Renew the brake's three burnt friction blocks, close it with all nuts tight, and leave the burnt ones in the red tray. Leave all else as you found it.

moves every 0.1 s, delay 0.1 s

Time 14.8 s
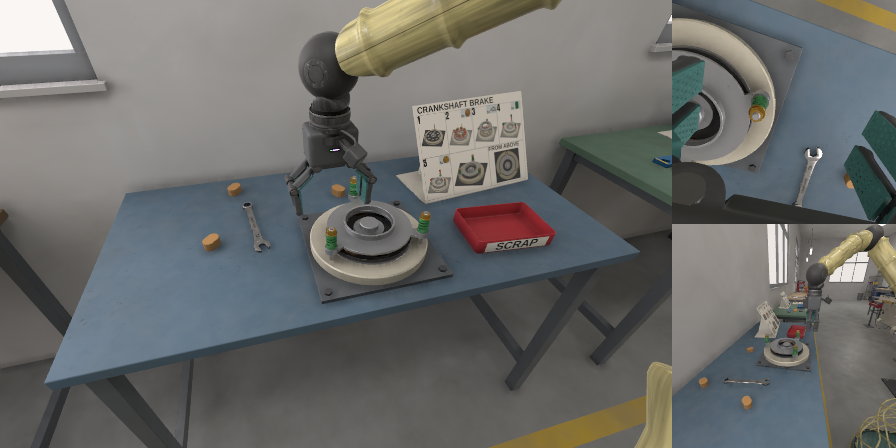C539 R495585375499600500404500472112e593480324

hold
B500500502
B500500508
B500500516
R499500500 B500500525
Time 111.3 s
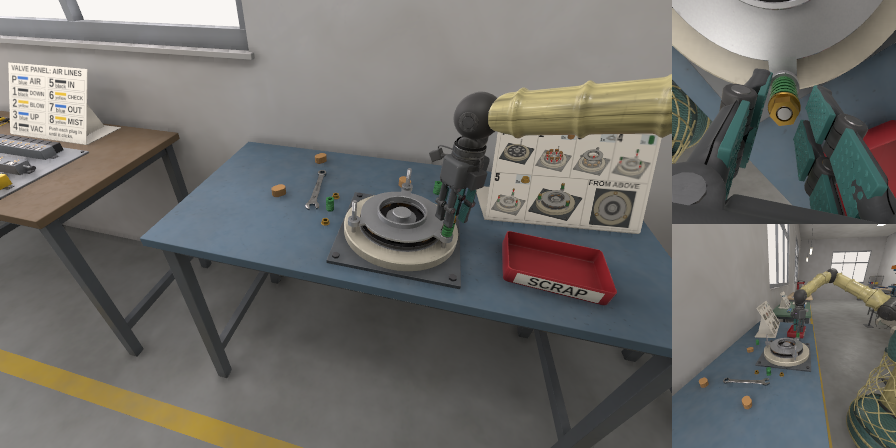C539 R565613405500600501591500542031e644524320

R500499500500528500500
R499500499500540500500
R499500499500548500500e492486499
R499499500500551500500
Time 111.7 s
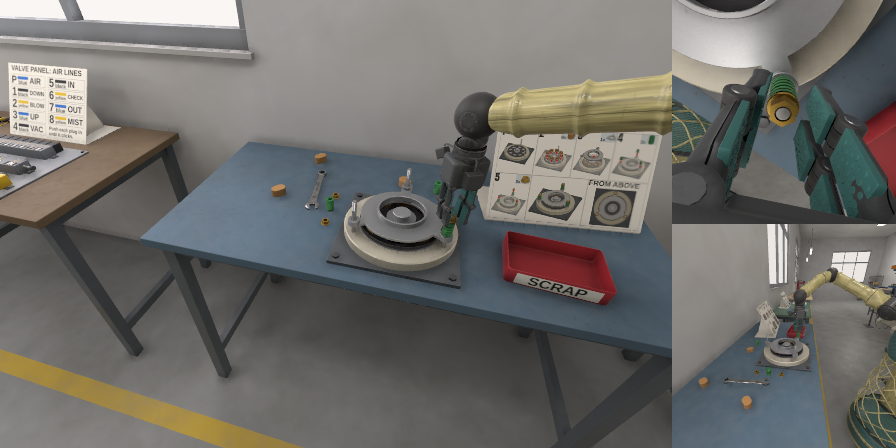C539 R565614405500600500600500506030e643521320

R500499500500553500500e490484499
R499499500501553499500
R500499499501553499500e488481498
R500499499500553500500
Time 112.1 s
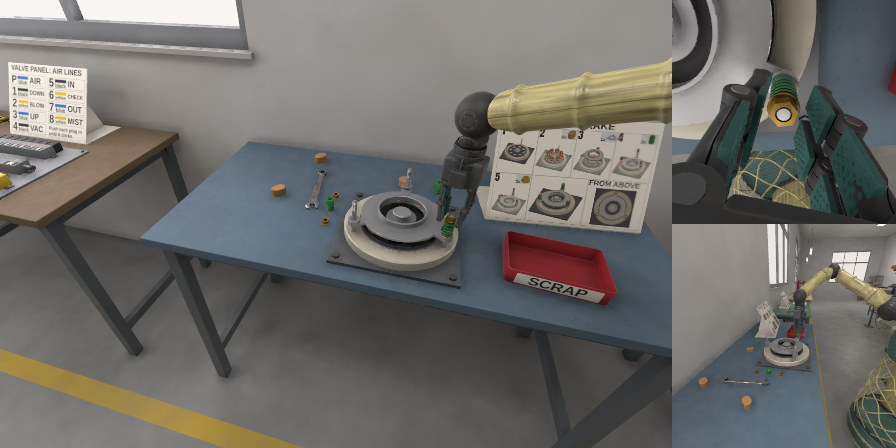C539 R565614405500600500576500435031e638514320

R500499499500553500500e485479499
R499499500500553500500
R498500500500552499500e479476499
R499499500501552499500
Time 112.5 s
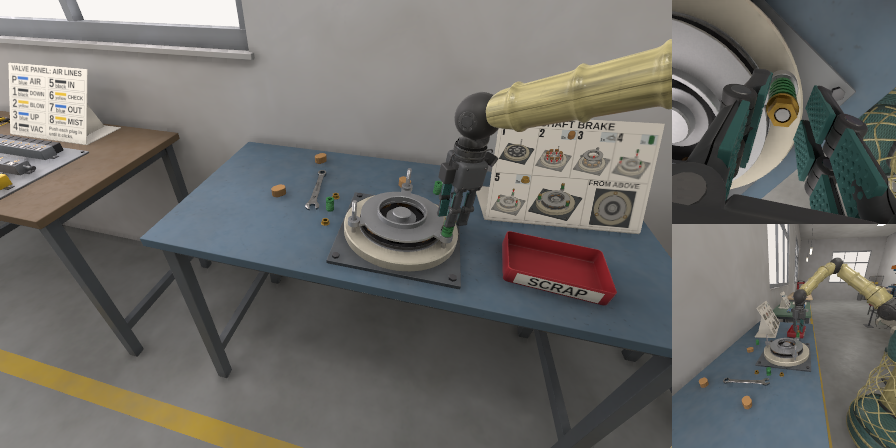C539 R565614405499600500507500400031e632505319

R500499500501552499500e475474499
R501499499500553500500
R500500499500552500500
R499499500501552500500e466474500
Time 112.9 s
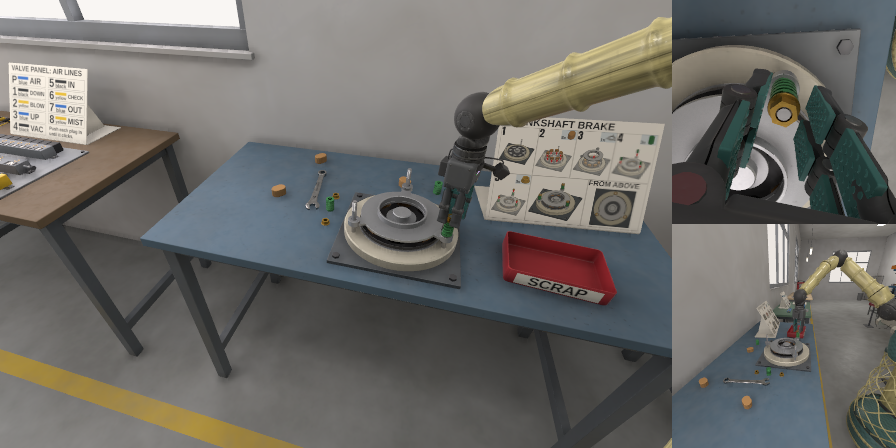C539 R566614405500600500434500425030e621494319

R498498500501553499500
R499499500500553500500e462477501
R500499500500552500500
R501500499500553500500e460480501
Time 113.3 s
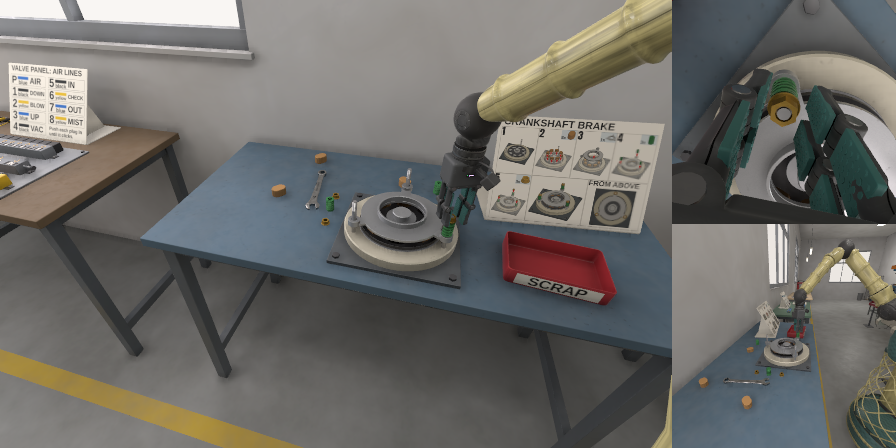C539 R565614405500600500400500493030e606483319

R500499499500553499500
R499499500500552499500e457484503
R499499500501552500500
R500500500501552500500
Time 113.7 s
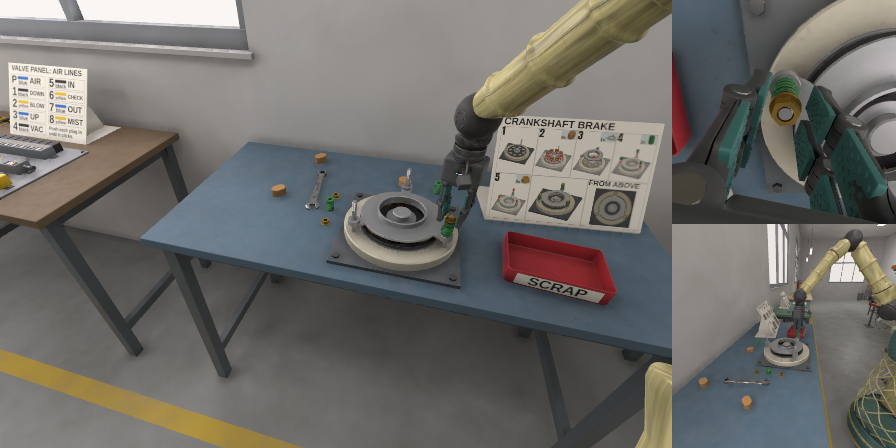C539 R566614405500600500425500566030e587475320

R500499500500552500500e454491503
R498499500500552500500
R499500499500552499500e455495504
R500500499500552499500
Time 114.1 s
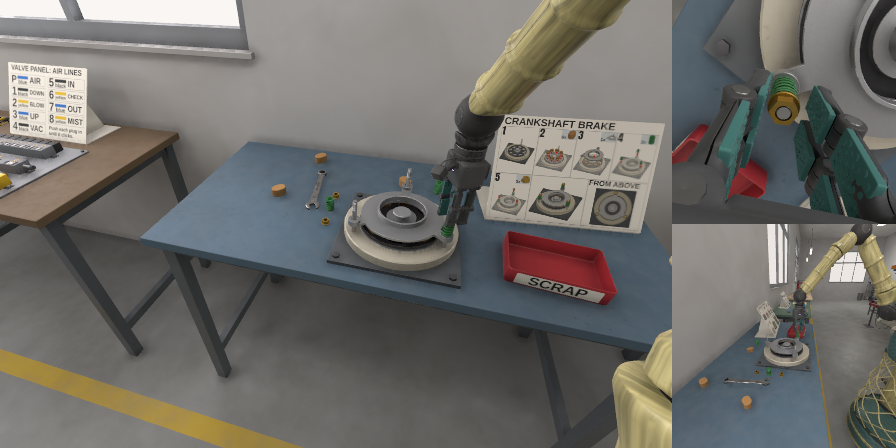C539 R566614405500600500494500600030e567470321

R500499500501552500500
R499500500501552500500
R499499500500551500500e456505505
R500500500500544500500
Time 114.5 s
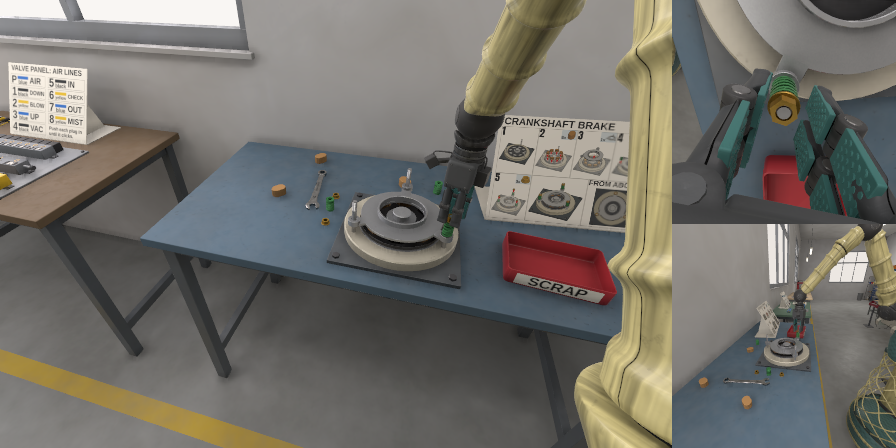C539 R565614405500600500566500575031e548470323

R500500500500534499500
R500500499500519499500
hold
hold
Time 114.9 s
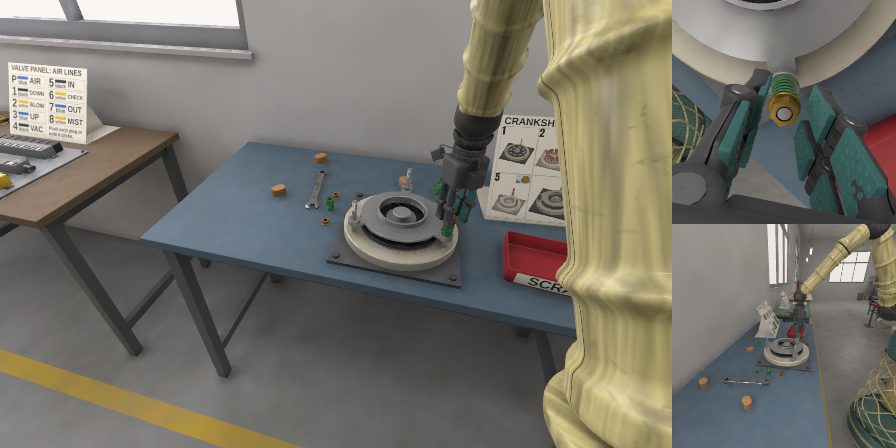C539 R565614405500600500594500533031e534473325

R501500500500499500469
hold
R499499500
hold
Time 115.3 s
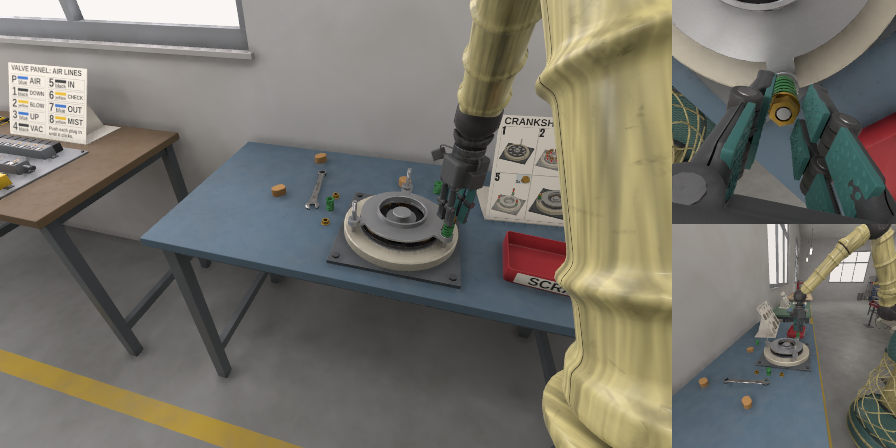C539 R566614405500600500594500533018e534473325

R499500500500498500500
R500500499500487500500e516496498
R500500499500473500500
R500499499500459501500
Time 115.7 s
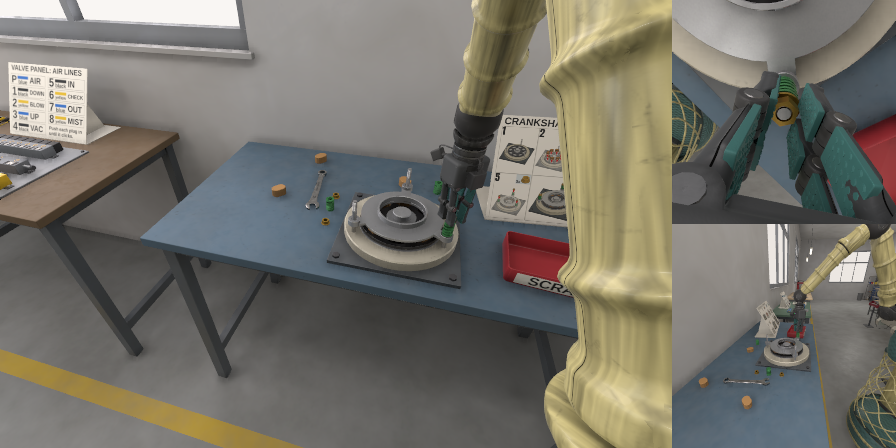C539 R566614405501600500589499545018e540471324

R500499499499451501500
R501499499499447500500e549497494
R501499499499446501500
R501499499499446501500
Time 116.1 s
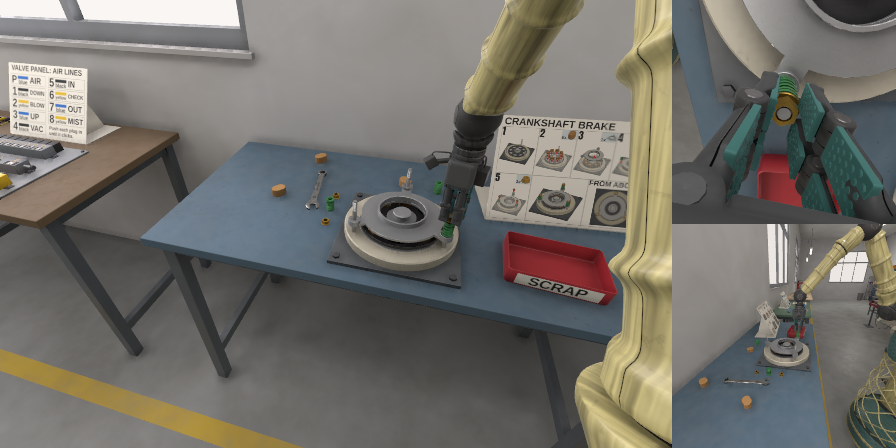C539 R566614405501600500546499589018e553470323

R501499499499446501500
R501499499499446501500e552506496
R501499499499446501500
R501499499499447501500e551512496
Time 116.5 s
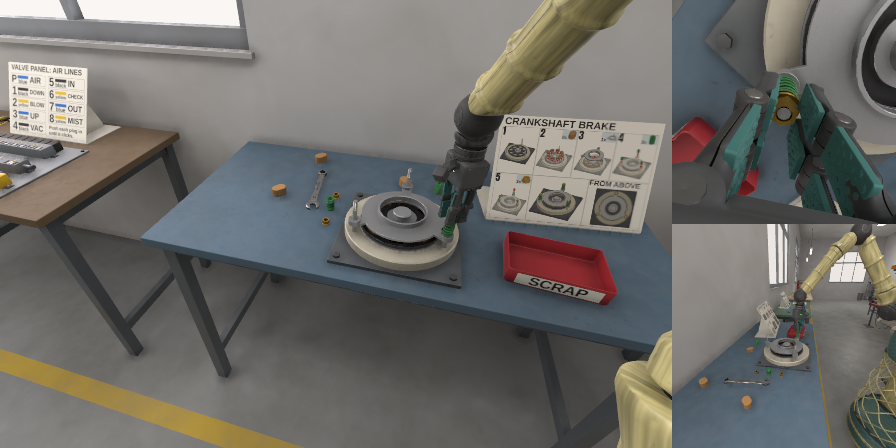C539 R566614405501600500466500594018e574471321

R501499499499446500500
R501499499499446500500e550518497
R501499499499447501500
R501499499499447501500
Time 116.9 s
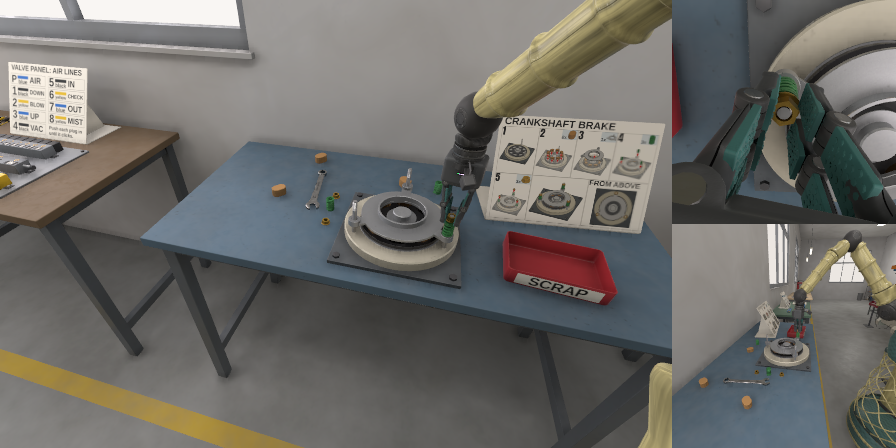C539 R566613405501600500409501541018e594477319

R501499499499446501500e545524498
R501499499499446500500e544527498
R501499499500446500500
R501499499500447501500e537528499
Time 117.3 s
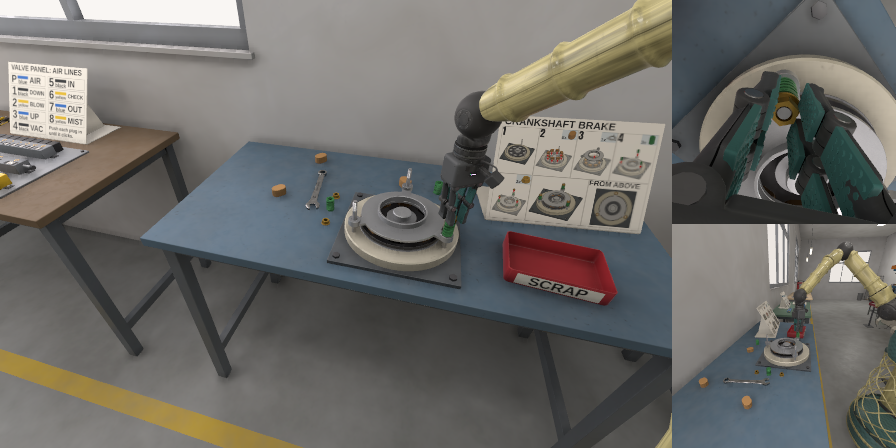C539 R566613405501600500407501462018e613487319

R501499499499446501500
R501498499499446500500e531529501
R500498499499447500500
R500498499499447500500e525527501
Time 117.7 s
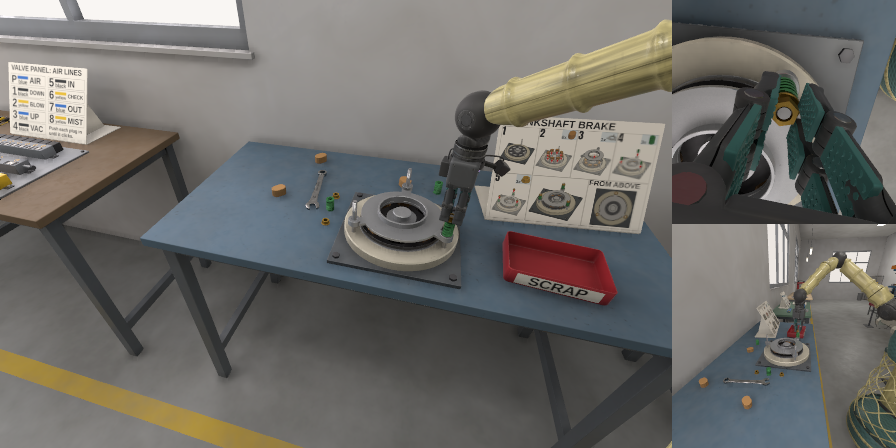C539 R566613405500600500463500407018e627499318

R500498499499446501500
R500498499499446501500
R500498499499446500500e517524501
R500498499500446500500
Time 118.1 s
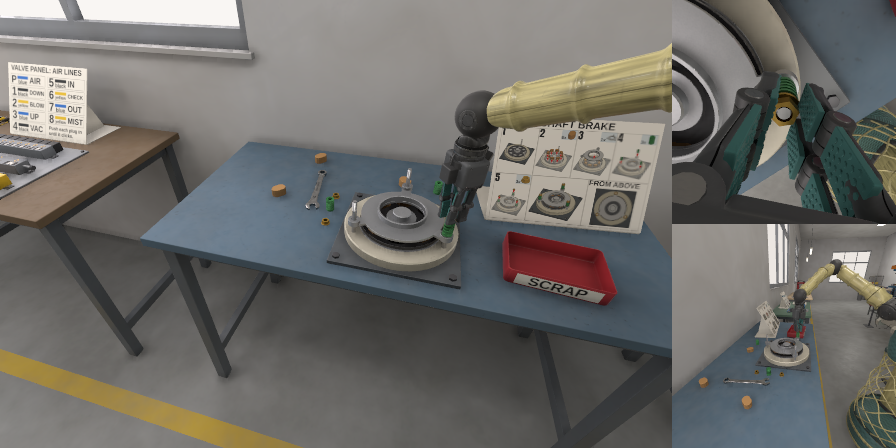C539 R566613405500600500541500409018e636510319

R500498498499446500500
R500498498499446500500e512519501
R500498498499447500500
R501497498499455500500
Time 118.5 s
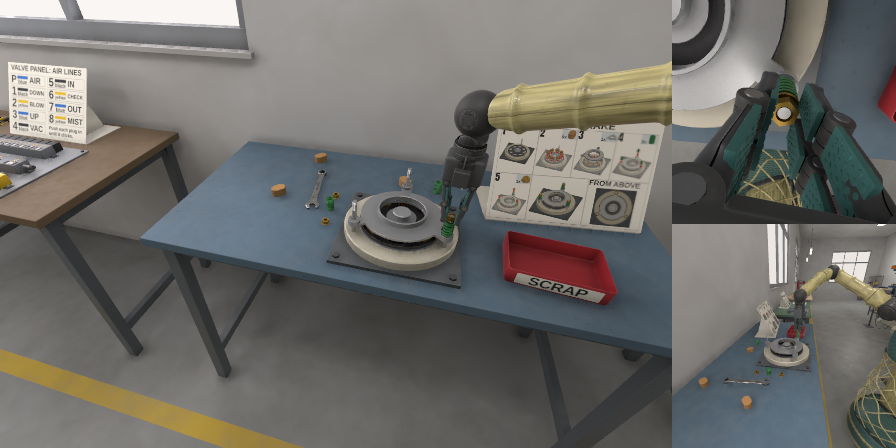C539 R566613405500600501594500467018e642518319

R500497498499465500500
R501497498499481500500
R500496498499493500500
R500496499
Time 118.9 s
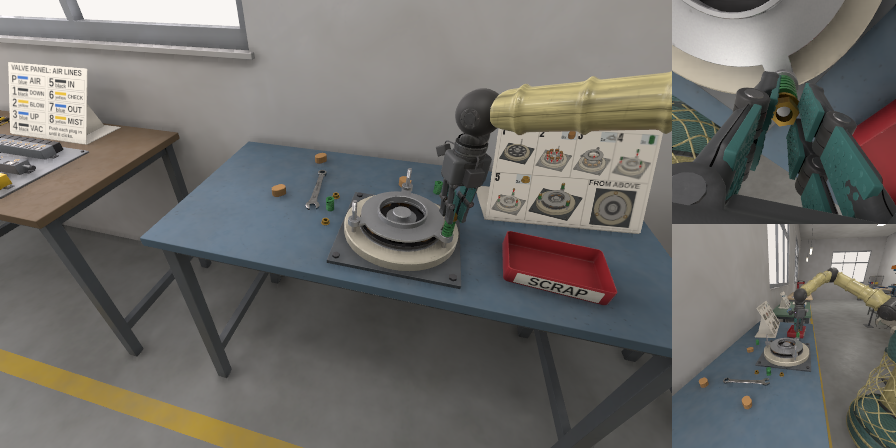C539 R566612405500600501598500518018e644522320

hold
hold
hold
R500494499500502499500e501501500
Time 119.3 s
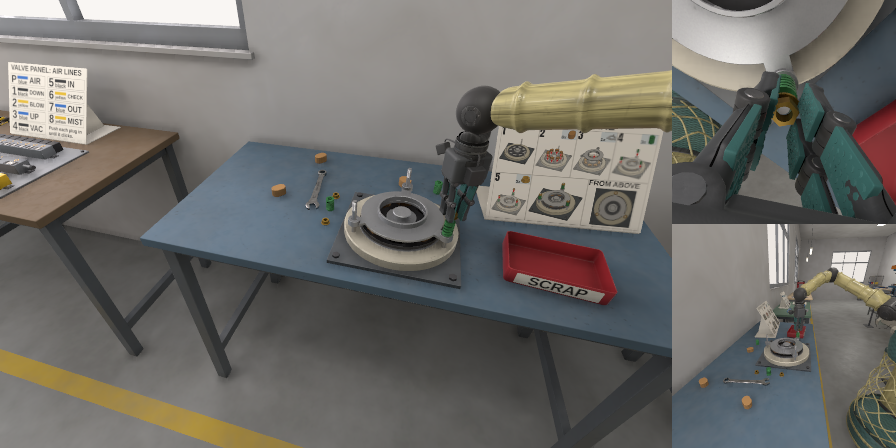C539 R566611405500600500598500520018e644522319

R501489497499503499500e501499498
R504490492499505500500
R509495486500507500500
R518501476500511500500
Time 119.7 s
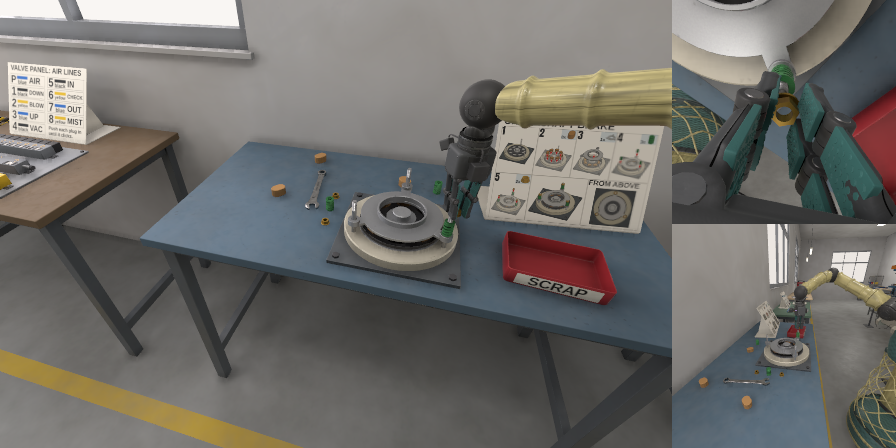C539 R567608403500600500599500514018e646522318

R526507467500515500500
R529516464500518500500e535535467
R527524466499520499500e534544470
R522534472499521499500e526543477
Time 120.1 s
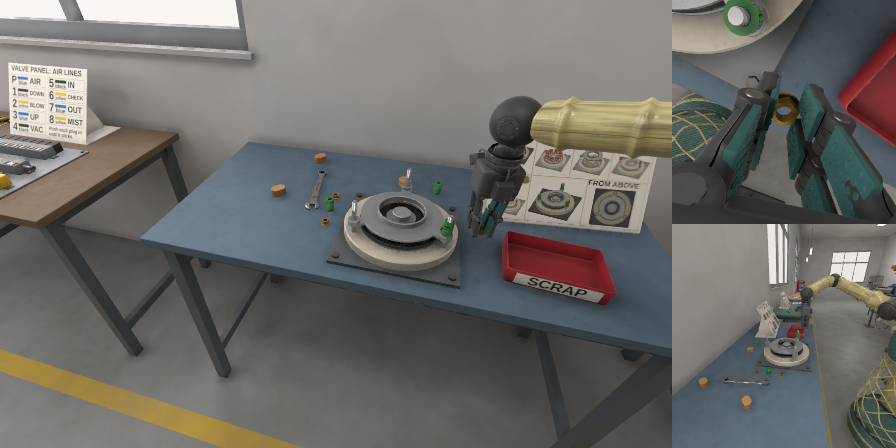C539 R578612390499600501600501492018e658533306

R517542477499521499500e521546483
R511547484499520499500e517556491
R506548490499518499500e514562495
R504544495500515499500e508547497
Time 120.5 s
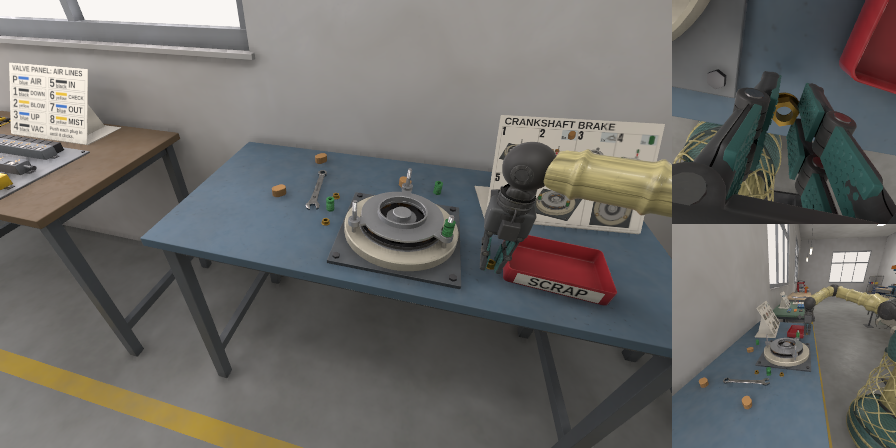C539 R585630382500600500593500462018e668555298

R502536498500511500500e502526501
R499523498500506500500e501513501
R498514498501503500500
R498507499
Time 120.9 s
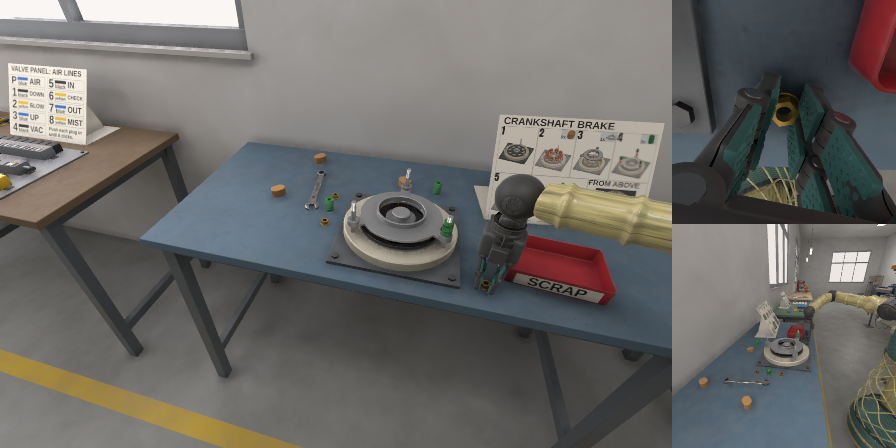C539 R585645381500600499587500450018e669568298

hold
R498502501
hold
hold
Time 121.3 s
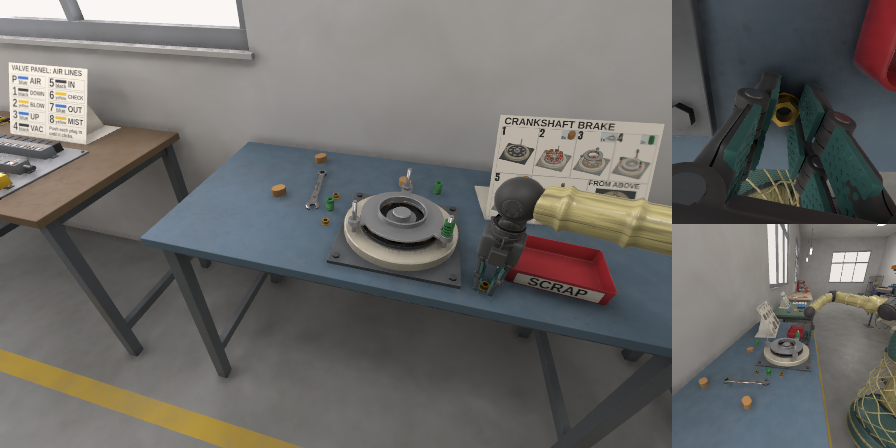C539 R585645381500600500586500449018e670569298

R500502500500500500518
hold
R500502500
hold
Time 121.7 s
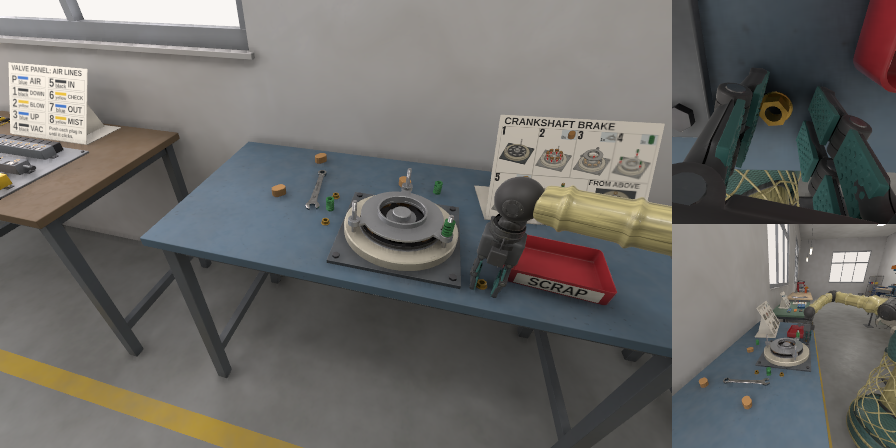C539 R585645381500600500586500449036e670569298

R499500500
R500493500
R500482500e501505498
R499466500e502508497
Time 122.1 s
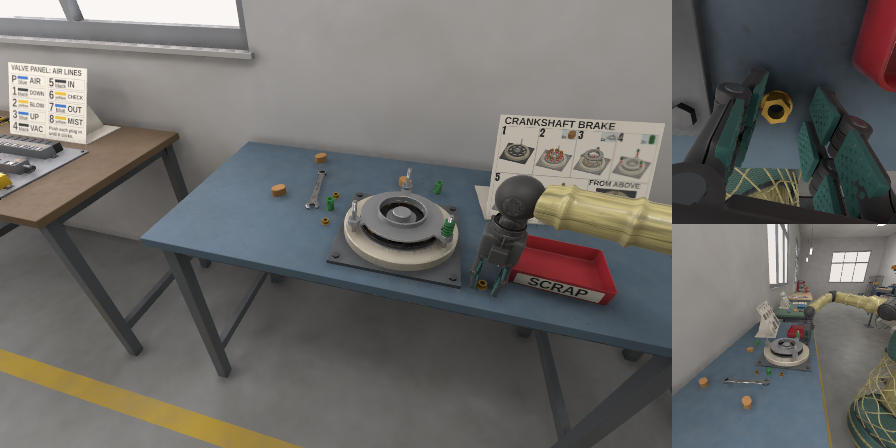C539 R586643381500600500586500449036e670569297

R499453499e501503497
R499446500e500496500
R498445501e499490502
R495451505499501499500e495478509
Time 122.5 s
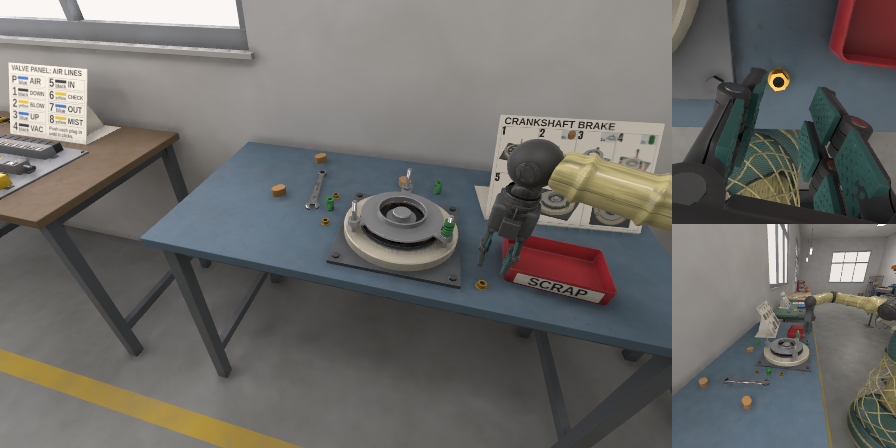C539 R585623381500600501586501449036e671571296

R490459513499503499500e490468517
R479473525500505500500e482451526
R471488535500507500500e473443535
R467496541500508499500e466444540
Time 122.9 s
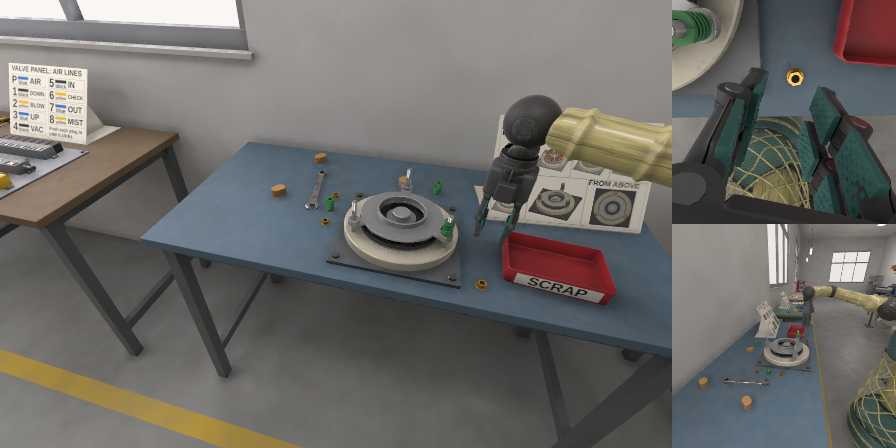C539 R579609389500600500583500445036e666558303

R467500541500508500500
R474505532501506501500e469465530
R481511522501504501500
R490520511501503500500
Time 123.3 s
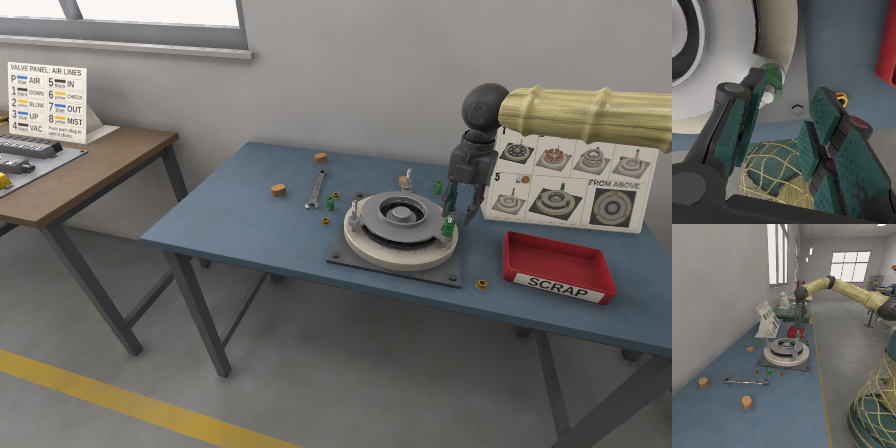C539 R566611405500600499577499436036e650535321

R497527504
R501526500
R501520499
R499510499
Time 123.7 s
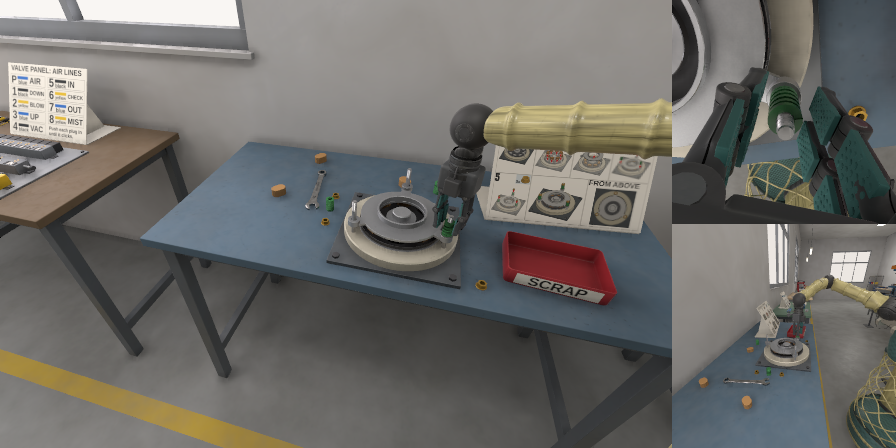C539 R565620406501600499576499435036e648536323

hold
R500500499
R501499499501500500464
hold
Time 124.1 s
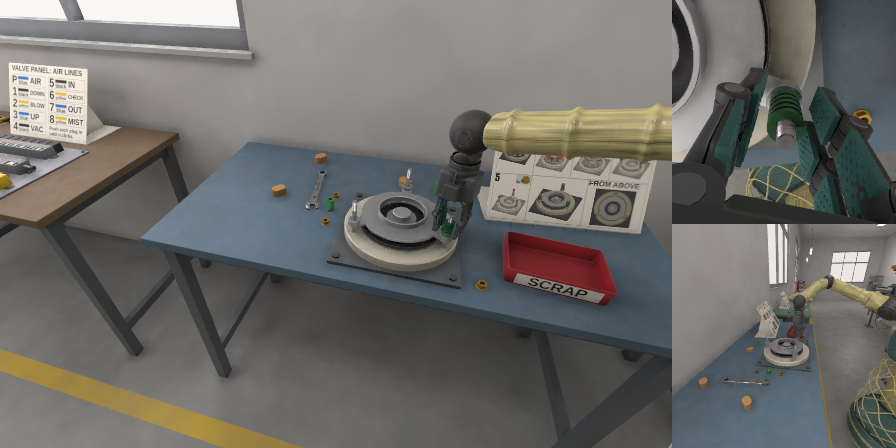C539 R566622406500600500576499435036e648537324

hold
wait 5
R499499500
R498499501
hold
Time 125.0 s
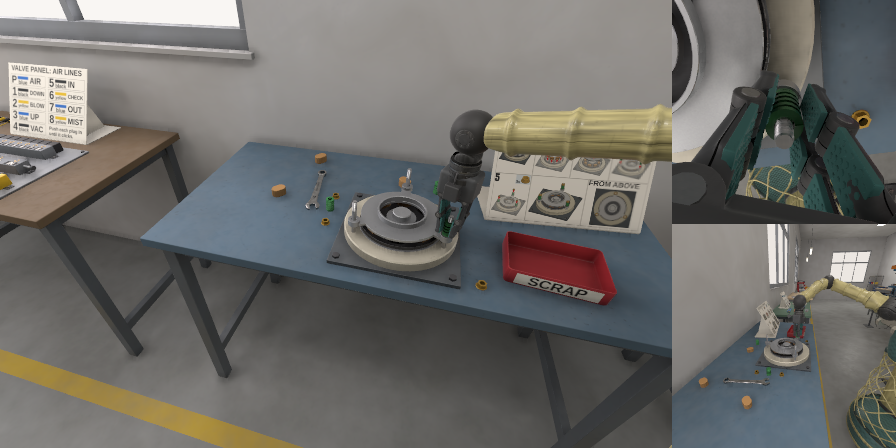C539 R566622406500600500576500435021e649537323

hold
R499491500
R499481500e502499496
R499468500e502496495
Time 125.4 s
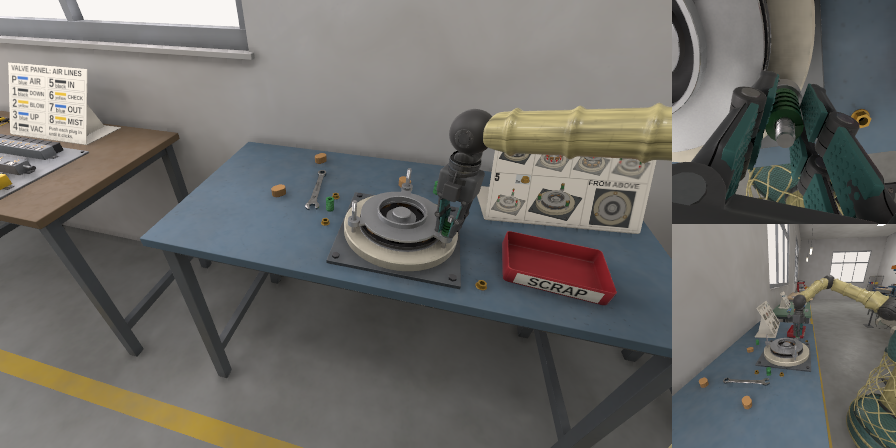C539 R565620406500600500576500435021e649536323

R500460501
R502467502500499500500
R507480504
R520491509500497500500
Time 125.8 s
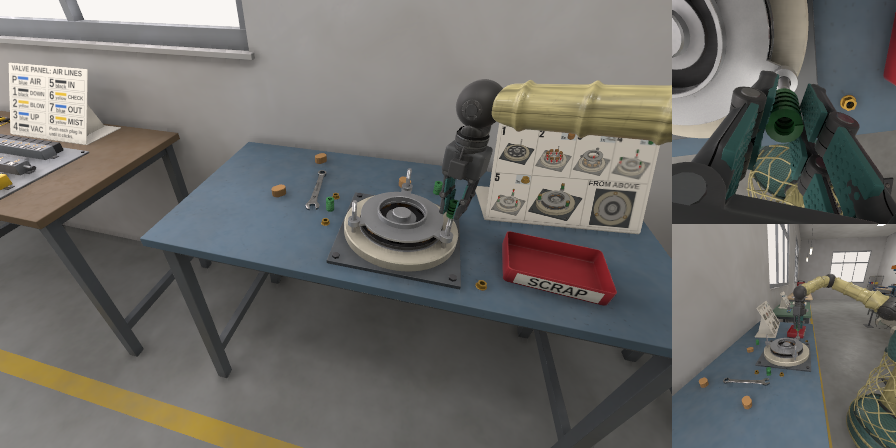C539 R566607406500600500577500436021e649534321

R534497514499494500500
R545499517499493500500e513517491
R547501520500492500500
R543507518501492499500
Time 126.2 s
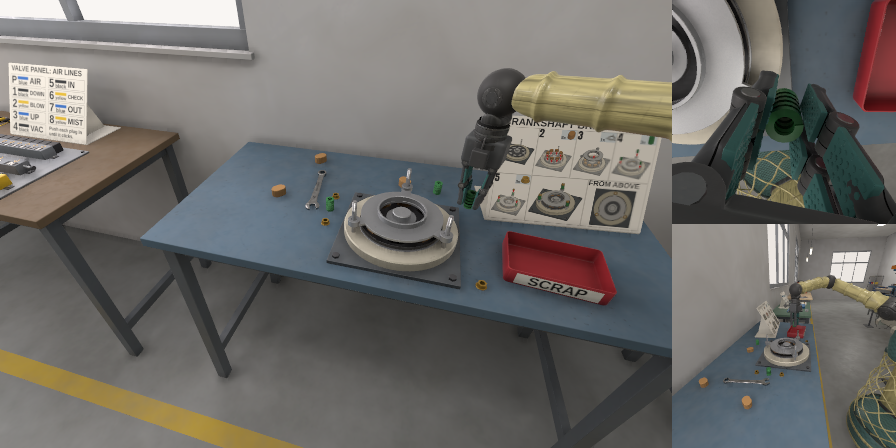C539 R579604412500600499581500441021e653538317

R536515515501494499500
R524530509500496499500
R511543504e502515504
R503551501e502516504
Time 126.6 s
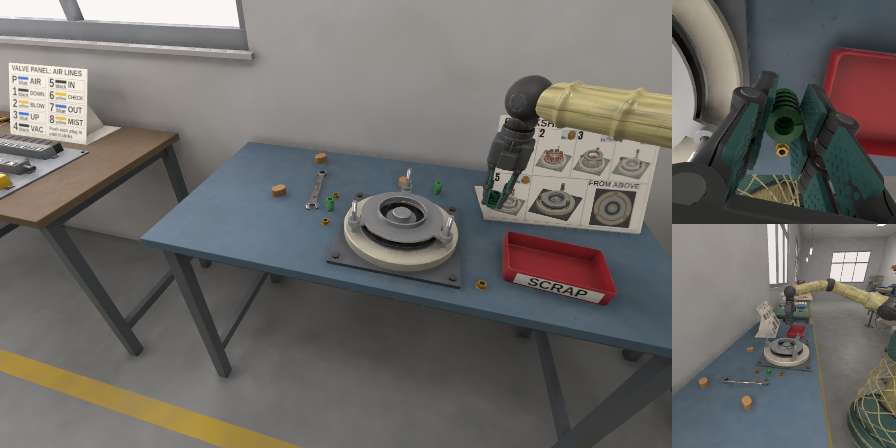C539 R595612418499600499586500449021e656543316

R501553499
R500548498
R498541498
R498529499
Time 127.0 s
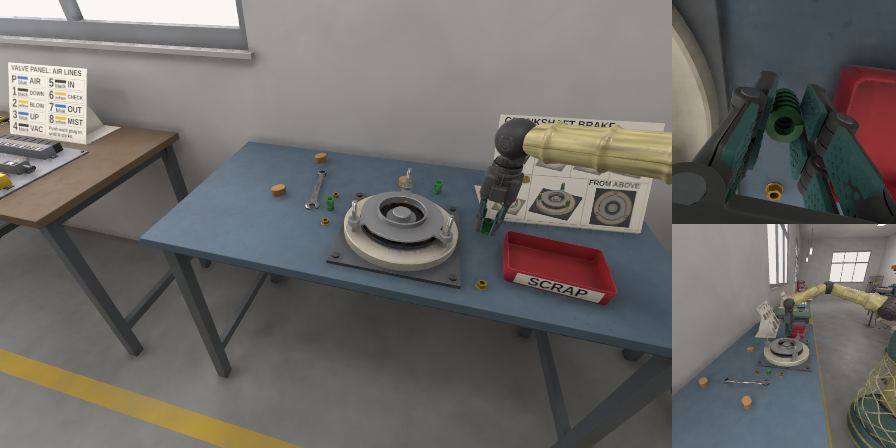C539 R596633418500600499586499449021e656548318

R498516500
R498506500
R499501499
hold
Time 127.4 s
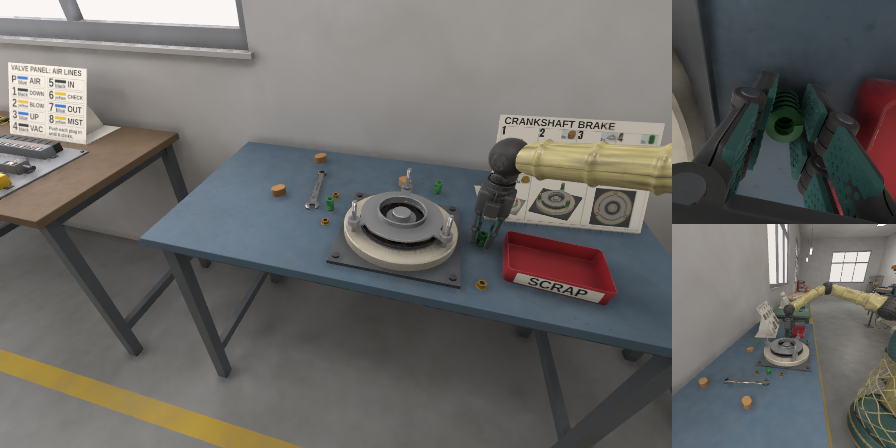C539 R595642419500600500586500449021e655549320

hold
R499500500500500500514
hold
hold
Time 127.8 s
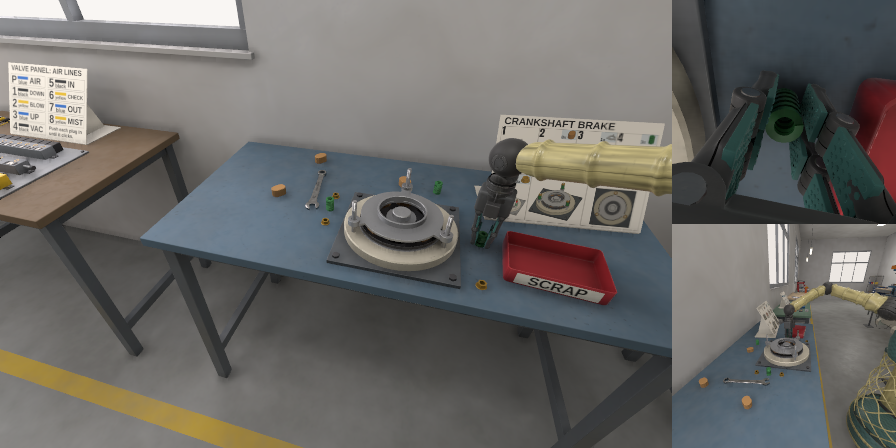C539 R595642419500600500586500449025e655550320

hold
R499498499
R499491499
R499480500e503500496
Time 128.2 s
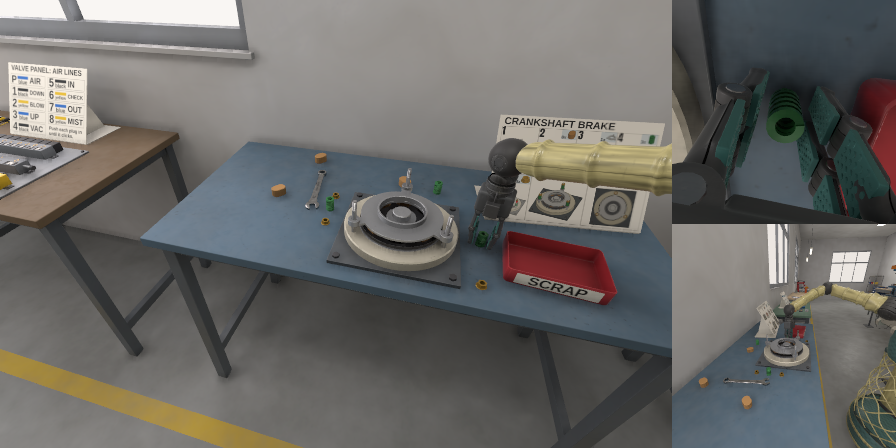C539 R595642418500600500586500449035e655550320

R499464500
R500452500
R499445500
R497445499
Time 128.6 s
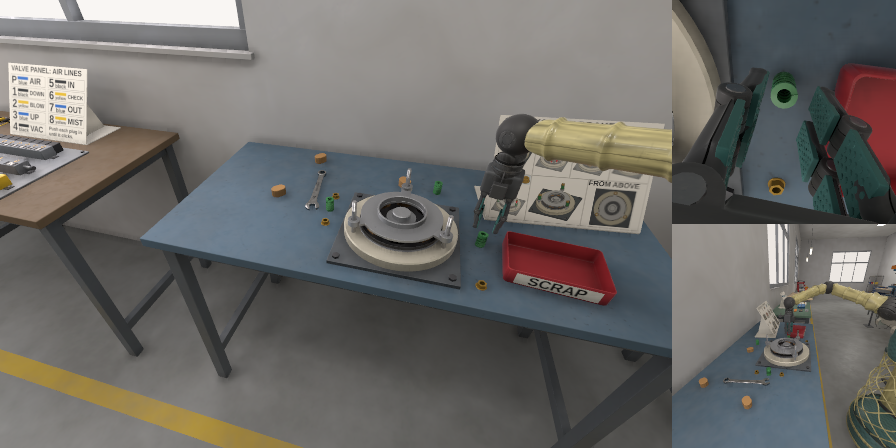C539 R595623419500600500586500449035e656546316

R492453497503499499500e502491492
R485465493507498497514e504496491
R472481487514496495500e507501489
R458492483520495494500e507502489
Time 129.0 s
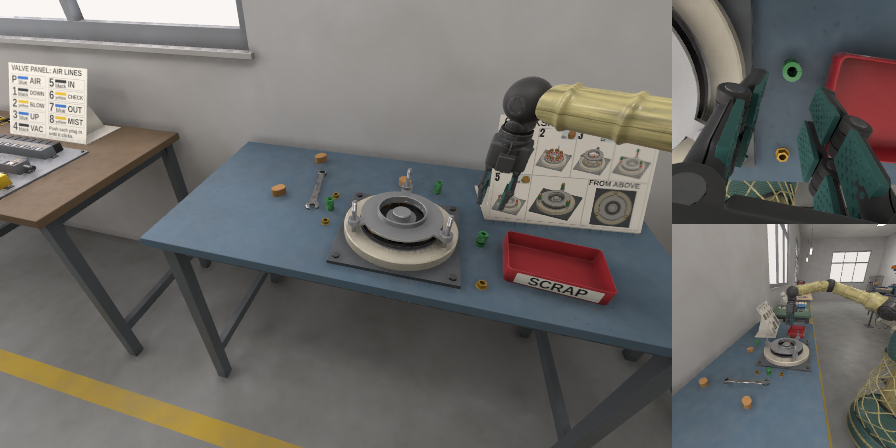C539 R589608416504599512588503452049e658544312

R450497480523494492500e505502493
R448496478524494491500
R448495478524494491500
R449494478524494491500
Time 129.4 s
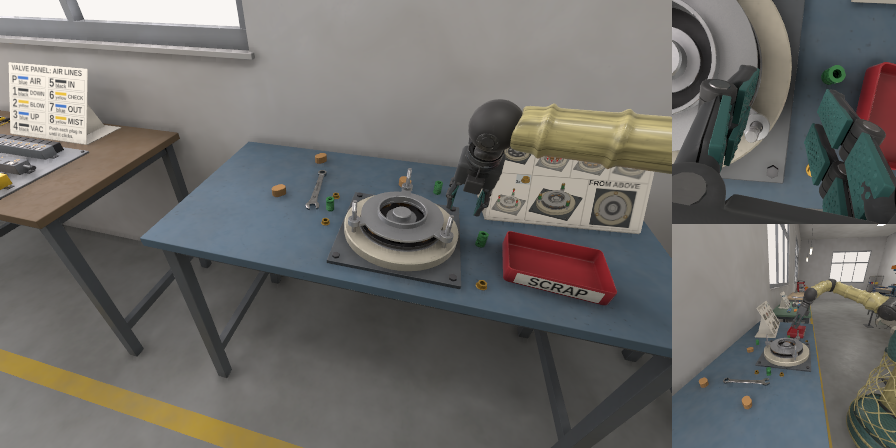C539 R570606408512590542592506460049e659543311

R449493478524494491500e478474520
R448492478524494490500e469469528
R450491479523495490500e456464535
R452490480522496490500e446462540
